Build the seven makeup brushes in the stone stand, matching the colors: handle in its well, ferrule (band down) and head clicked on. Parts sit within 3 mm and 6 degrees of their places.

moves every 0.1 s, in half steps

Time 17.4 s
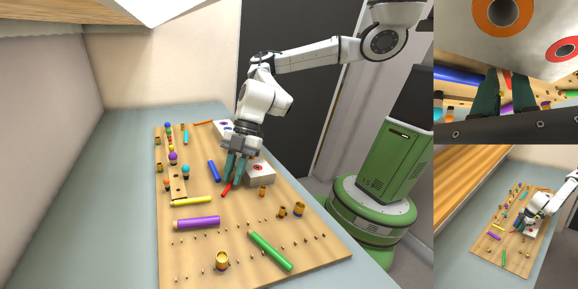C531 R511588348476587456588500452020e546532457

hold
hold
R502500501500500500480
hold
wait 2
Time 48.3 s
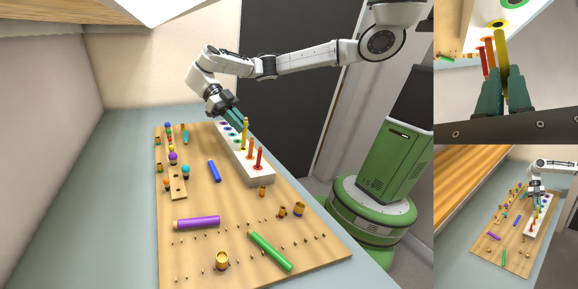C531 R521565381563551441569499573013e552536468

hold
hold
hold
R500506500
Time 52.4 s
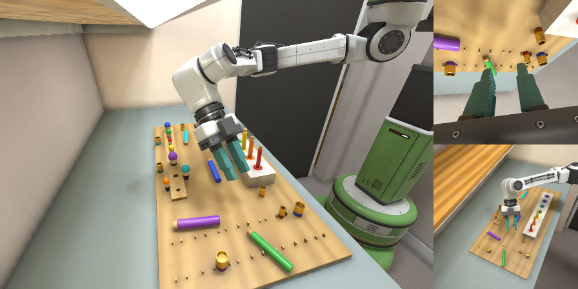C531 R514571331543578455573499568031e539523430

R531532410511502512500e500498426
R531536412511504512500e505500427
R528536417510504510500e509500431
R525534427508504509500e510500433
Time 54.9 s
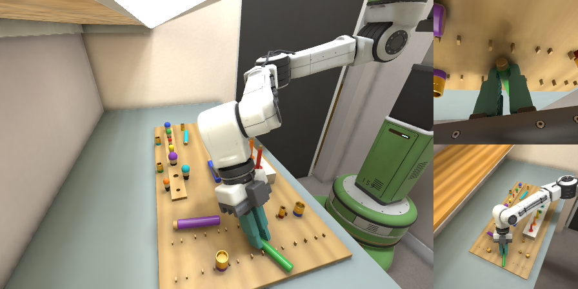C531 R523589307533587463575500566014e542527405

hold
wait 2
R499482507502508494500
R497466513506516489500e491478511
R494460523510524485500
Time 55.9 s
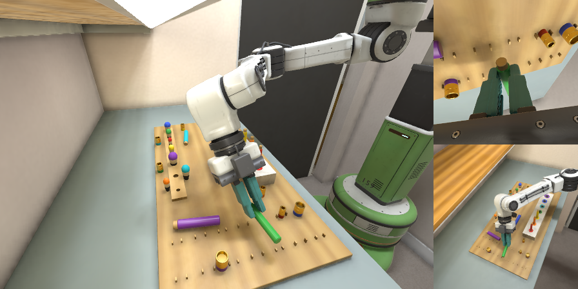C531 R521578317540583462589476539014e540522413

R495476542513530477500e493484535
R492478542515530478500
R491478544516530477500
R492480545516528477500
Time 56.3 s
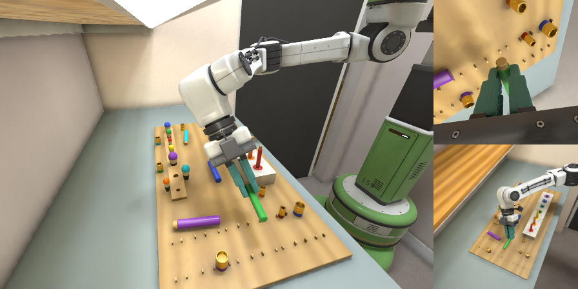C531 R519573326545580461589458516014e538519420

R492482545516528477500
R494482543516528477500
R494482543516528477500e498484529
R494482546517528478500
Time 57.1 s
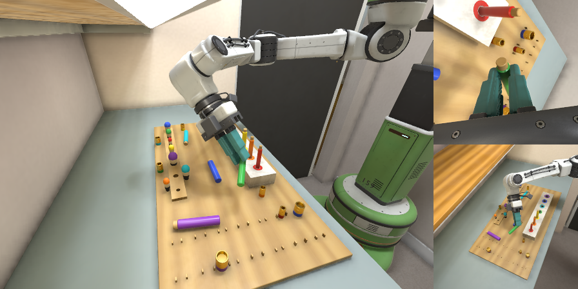C531 R516566344555574460567433467014e538515433

R496484543519526477500e502484527
R498484544520526478500e502482527
R495484545520526478500e501482524
R498484544520524478500e503484525
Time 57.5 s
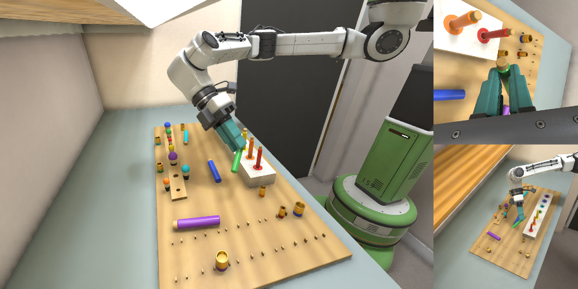C531 R515563354559570460547430446014e538511439

R498486544521524476500e504488527
R499484543521524476500e503484522
R498488544521524476500
R498484544521524476500
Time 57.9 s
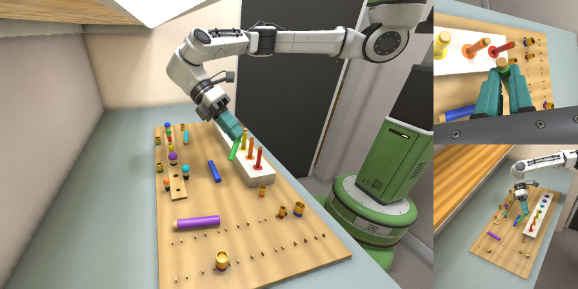C531 R515560363563566460524434429014e539508444

R501484544523524477500
R502486542523524477500
R502488542524522476500
R501488544524522476500e503482515
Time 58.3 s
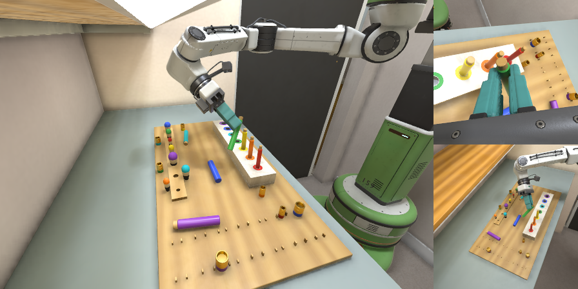C531 R515558372567562460500445416014e540506449

R504488544524522476500
R504490544523522477500
R503492541524520476500
R503492541524520476500e503504518
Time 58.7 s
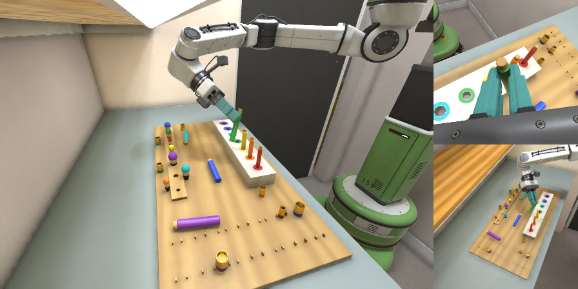C531 R516556381571557459478463410014e541503453

R505496542526520477500e505508522
R505502542526520477500
R506508538526518477500
R507514533525516479500
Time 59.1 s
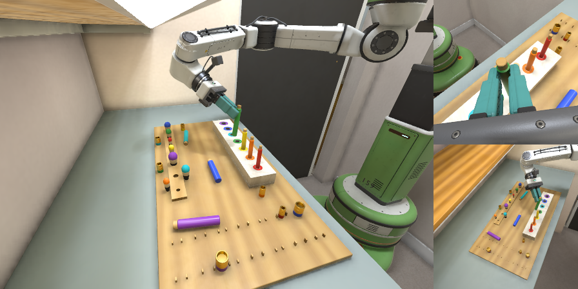C531 R516557390574553459460486409014e542504457

R507520526521514481500
R509528517517512485500
R508532509513508490500
R506522502507504495500
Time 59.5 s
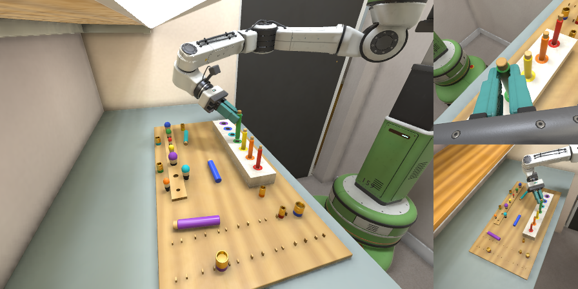C531 R518563393577550459453500412014e543506458

hold
hold
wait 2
R500504500
R500510500
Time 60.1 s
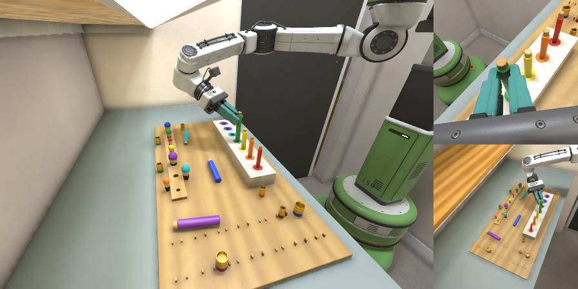C531 R518563393576550459453500412014e543507458

R500514500
R500516500
R500522500
R501530498e500512497
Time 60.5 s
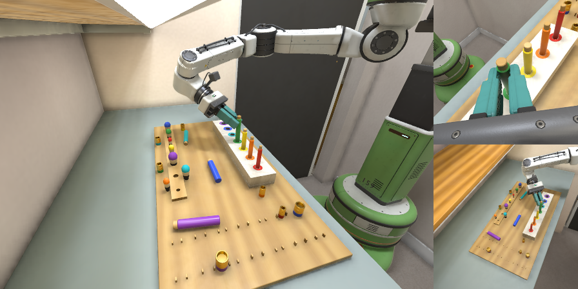C531 R518567393576550459453500412014e543510458

R503528500e498512493
R500520500e499506494
R500512500e500506497
hold
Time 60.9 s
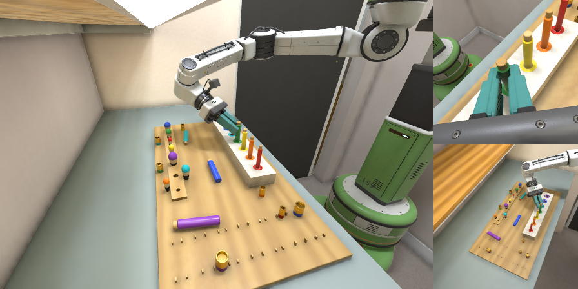C531 R518572393576550459453500412014e542512456

hold
hold
R502500501500500500510
hold
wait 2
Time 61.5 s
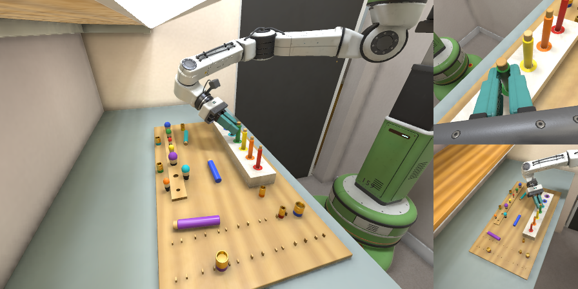C531 R518572393577550459453500412015e542512457

R500500500
hold
hold
hold
R491492505509504505500
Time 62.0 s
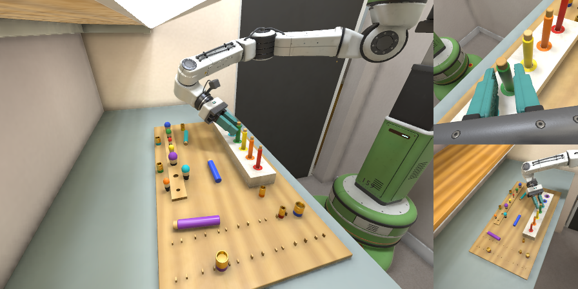C531 R518572393577550459453500412024e542512456

R478484511519506508500
R469486516528508512500
R466496517532510515508
R465500518533512516500
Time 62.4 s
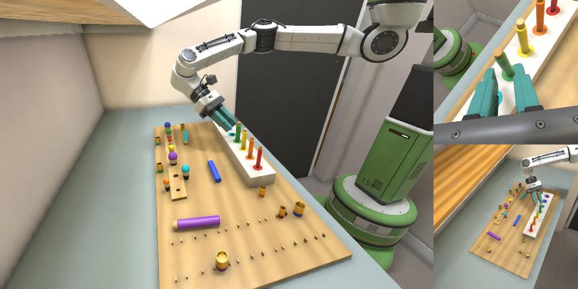C531 R512570396570563465447512416024e542505455

R464504520535514517500e497454485
R465508518533514519500
R465510518533516519500
R465512518532516518500
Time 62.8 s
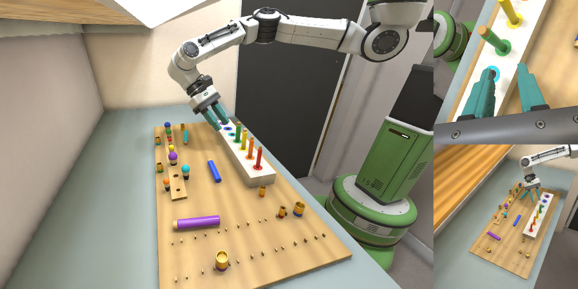C531 R505571400557578476436524427032e542496453

R465510518531516519500
R463510517529518521500
R462510516531518522500
R462512516528518522500e500468477
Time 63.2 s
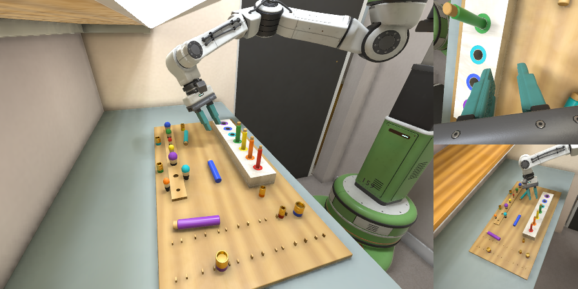C531 R497574403543590488424529442032e542491449

R462512513528518522500
R460512514527520524500
R460512512527520524500e499496489
R457512512526520526500e497502490
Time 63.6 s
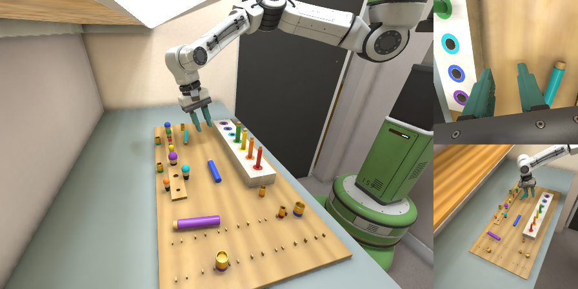C531 R488576406526596502412525459032e541486445

R454514509523520526500e496506486
R453514508523520526500e495510483
R454514507523520526500e495514481
R457514506520520526500e495512481
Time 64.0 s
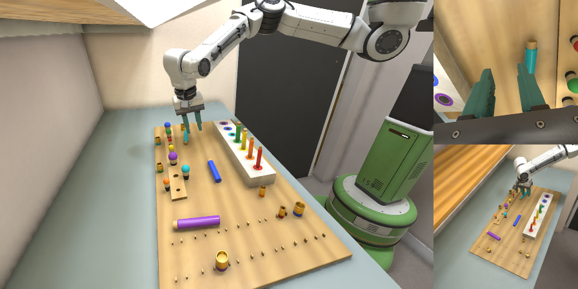C531 R479579408509598516404513476032e540489441

R462516506517516524500e496518486
R471516505512512520500e495518491
R479516504509510515500
R489508501
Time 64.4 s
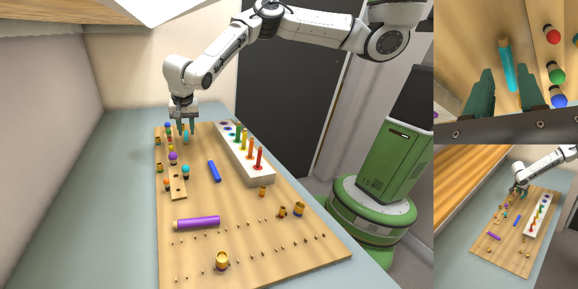C531 R472582409498597524401502486032e539492438

hold
R500500500
R500500500
R500502500
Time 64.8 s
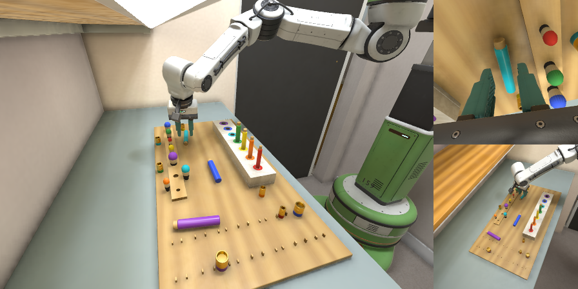C531 R471583409497597525401500487032e539493438

R500518500
R502534501
R502532501
R500518500
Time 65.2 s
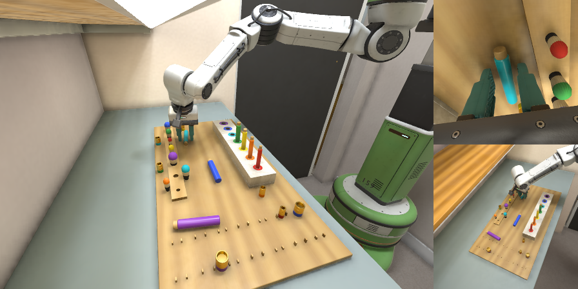C531 R471589409497597525401500487032e538496438

hold
hold
R502498501500500500468
hold
hold
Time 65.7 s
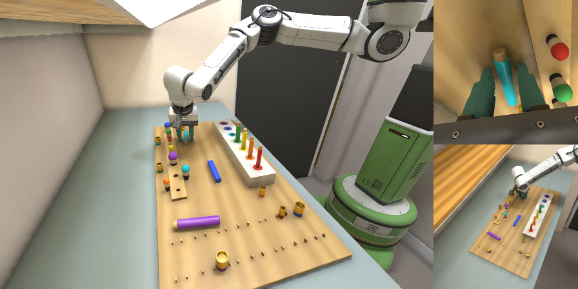C531 R471589409497597525401500487031e538497438

R500500500
hold
hold
hold
hold
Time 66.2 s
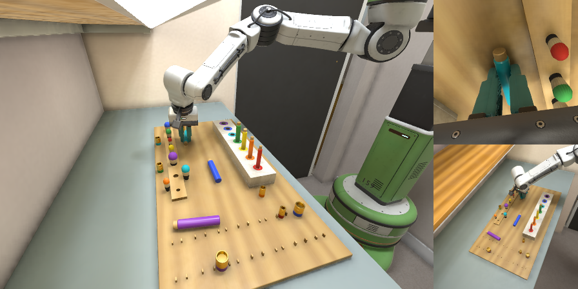C531 R471590409497597525401500487016e538497438

R508482499491498498500
R518466499481498495500
R527456498471498492500e517464562
R537458496465498490500e521468570
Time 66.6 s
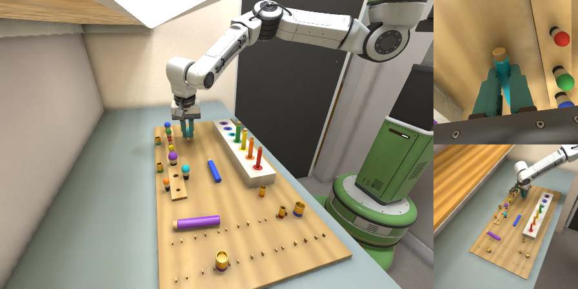C531 R475584409500599514401502486016e540492446

R539458496462496490500e523476574
R542462495460496489500e527488578
R541462494460496489500e528496574
R541464494460496489500e526508570
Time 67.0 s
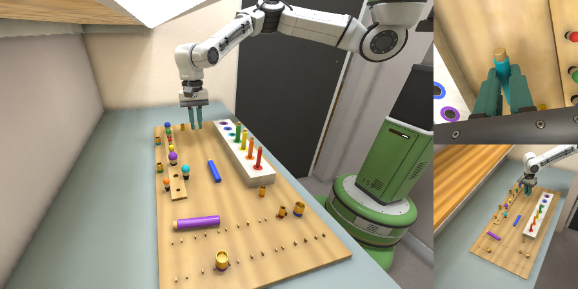C531 R483576408507599486402504482016e546489461

R541466494460498489500e531516571
R542470495460498489500e532518566
R542472495459496490500
R541474494461496492500
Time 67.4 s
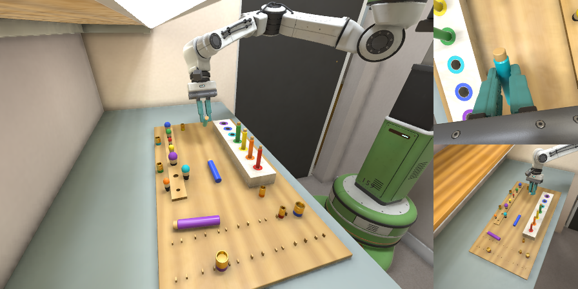C531 R492569406514590459402506479016e552492475

R539478496462498490500
R539480496461498492500
R539482496461496492500
R539484496461496492500
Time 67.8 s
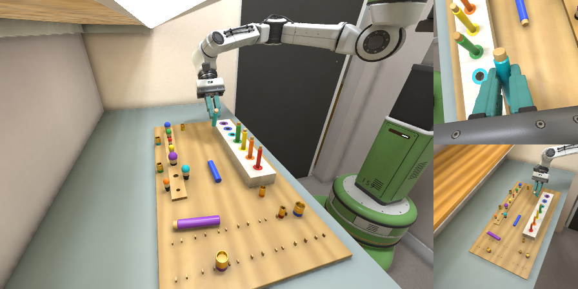C531 R500565406520574436403505475016e559502487

R537490496461498492500e533564536
R537494496461498492500e533564532
R537498496461498492500
R537500496461498492500e538592520
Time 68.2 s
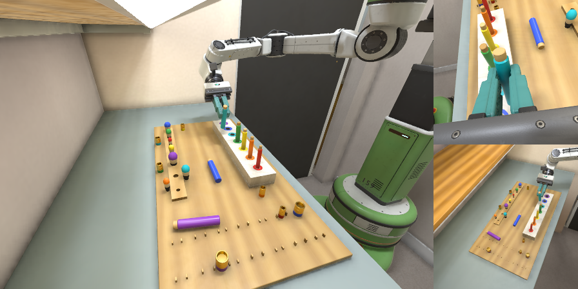C531 R508564405525552418404503472016e566516494

R534502496462498493500e540602511
R528502497467498494500e535586505
R521506499475500496500e528568500
R516508500483500496500e521552496
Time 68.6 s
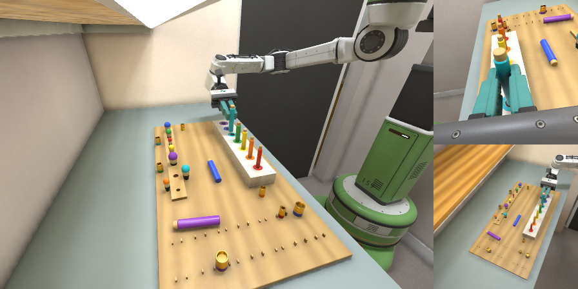C531 R514564404527530408404500471016e574534495

R508506499e511530496
Re502512497
R500500500500500500500
hold
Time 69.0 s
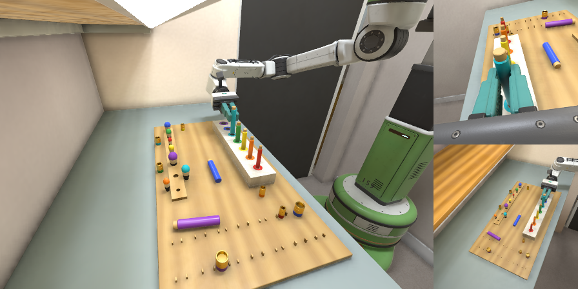C531 R515565404528526407404500471016e575539494

R500500500
R500506500
R500510500
R500514500
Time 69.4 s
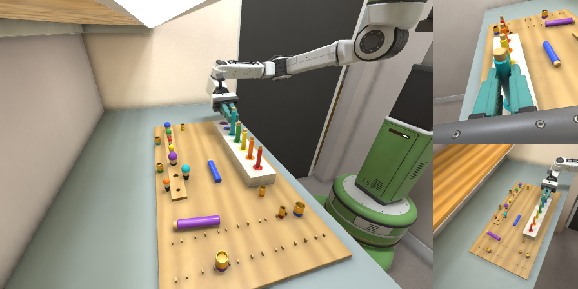C531 R515566404528526407404500471016e575539494

R500516500
R500524500
R500530500
R500528500e499508494
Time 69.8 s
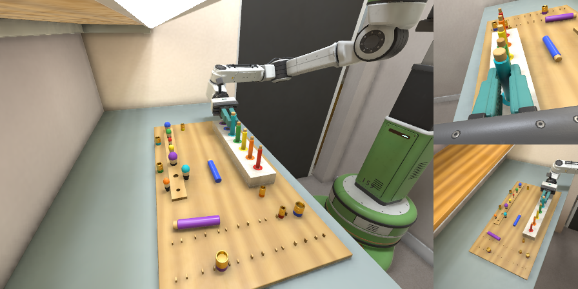C531 R515571404528525407404500471016e575542493

R500522500
hold
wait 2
R500502500500500500510
hold
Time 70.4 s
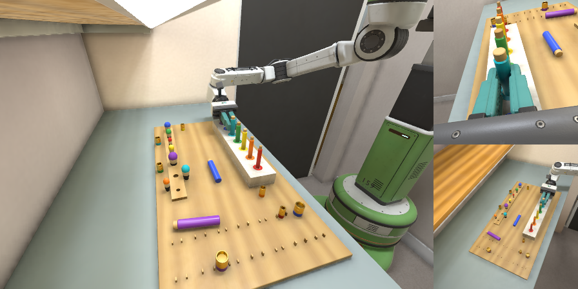C531 R515574404528525407404500471016e575543492

hold
hold
R501500498
hold
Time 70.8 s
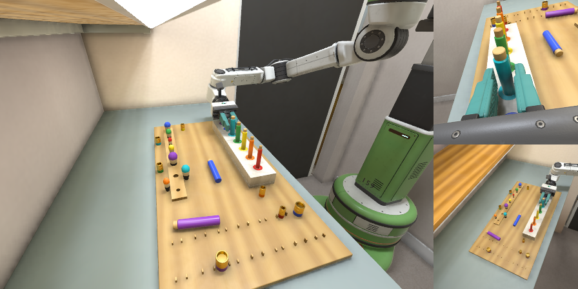C531 R515574404528525407404500471026e575543492

hold
hold
R493488522502500501500
R480478538504500501500
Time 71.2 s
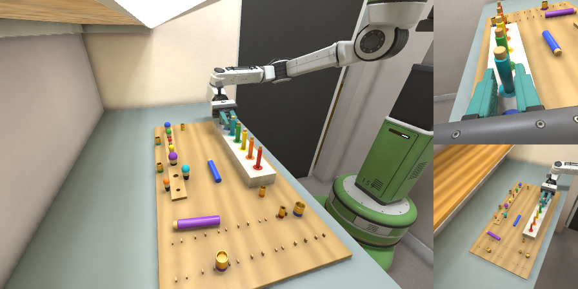C531 R514573407528526408404500471026e575542493

R459476526508500503500
R441482494510500503508
R441494455512500504500e437466457
R452508429512500504500e440476450
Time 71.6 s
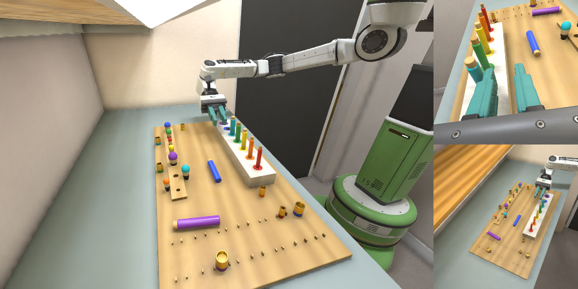C531 R502570403527534410404500471026e566536488

R466516411512500504500e447484448
R474520408513500503500e454492445
R484522405513500503500e461494449
R491524406512502504500e463490453
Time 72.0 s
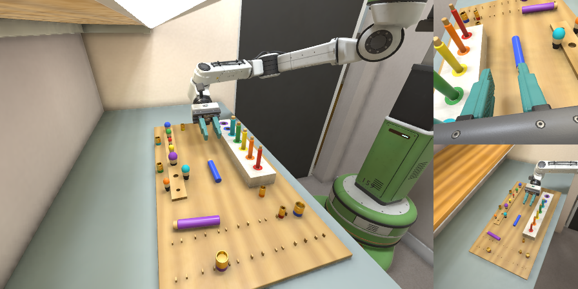C531 R497575383527542413404501471034e556534476

R496524415512502504500e468488457
R499522425512500504500
R499522443509500502500
R500520462506500502500
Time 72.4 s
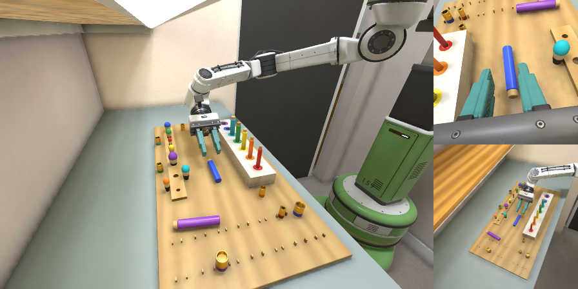C531 R497580369526549417404501471034e550532467

R498514483
hold
hold
hold
hold
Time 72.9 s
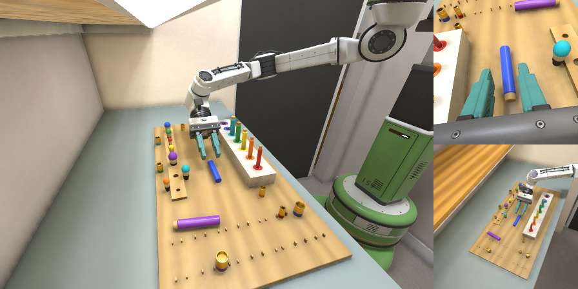C531 R497581368526550417404500471034e550532465

R500518500
R501534498
R501534498
R500518500
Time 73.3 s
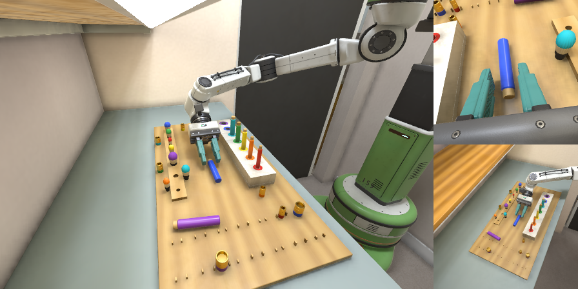C531 R497586367526550417404500471034e550536464

hold
hold
R500500500500500500467
hold
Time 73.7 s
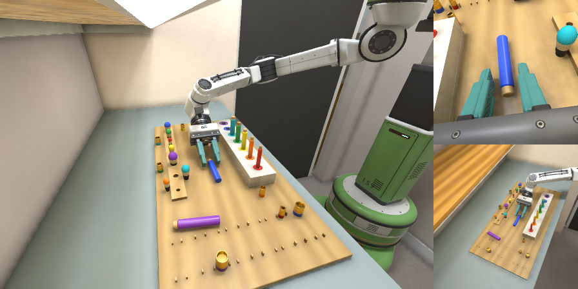C531 R497587367526550417404500471034e550536463

hold
hold
hold
hold
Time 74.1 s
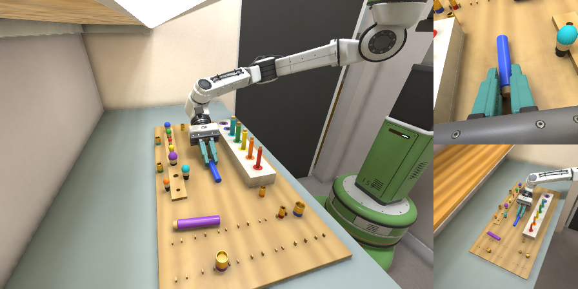C531 R497587367526550417404500471017e550536463

hold
hold
R499478507509500505500
R499458514518500509500
R499450527527498514500e490414528
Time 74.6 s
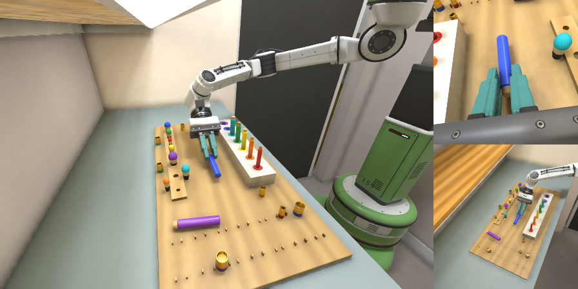C531 R497582370523558422404498470017e549531466

R500454536532498518500
R499454543535496520500
R499460546536496519500
R498464547535496517500
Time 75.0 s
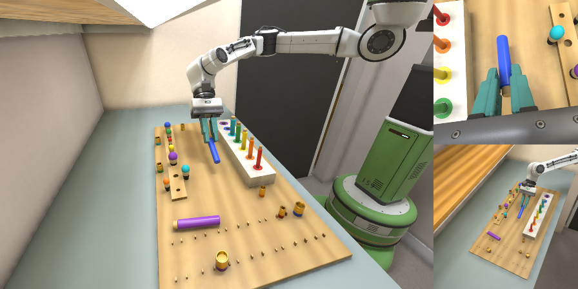C531 R496573378515578440406493467017e549511471

R500468548535496517500
R499470550538496517500e507412501
R499470550538496517500e508410493
R501472550536496516500e510416490
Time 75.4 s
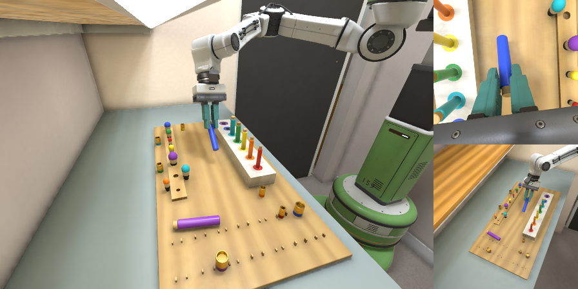C531 R496567389506593463408490462017e550493471

R504474549536496516500
R507476546536496516500
R509478546537496514500e512450492
R514480547537496514500e508474499
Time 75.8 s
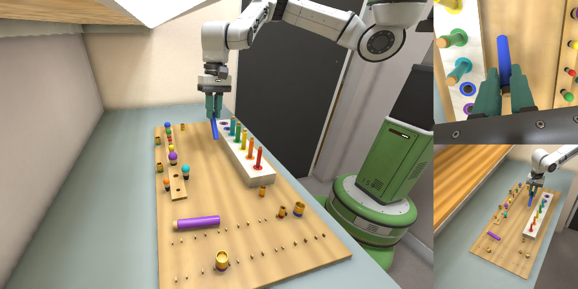C531 R498562399495599488410491457017e552479469

R517482547537494514500e507494508
R521484545537494514500e503506510
R526488541537496514500e500514510
R531492538537496514500e498512503
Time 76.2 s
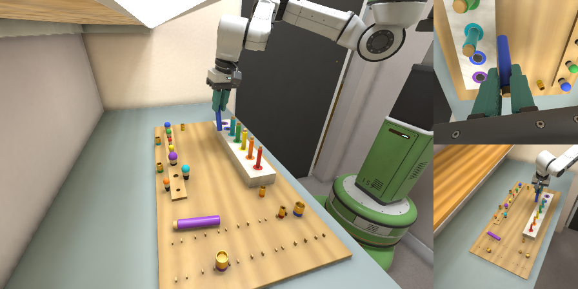C531 R502559408484598515413493452017e553479471

R537498537538496513500e497508500
R538502533535496510500e494510495
R534506527531496509500e492504488
R526512518525498507500
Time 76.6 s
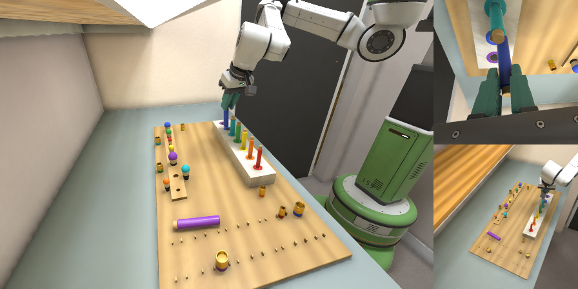C531 R509559414477591535414498448017e552481471

R520514511518498507500
R511512506
hold
R500500500501500498500
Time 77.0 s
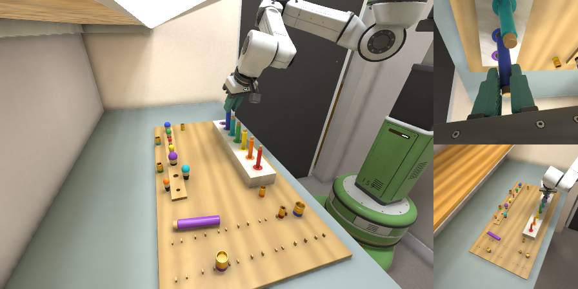C531 R511562416474587542415500447017e551481469

hold
R500498500500500500500
R502500501
R500504500
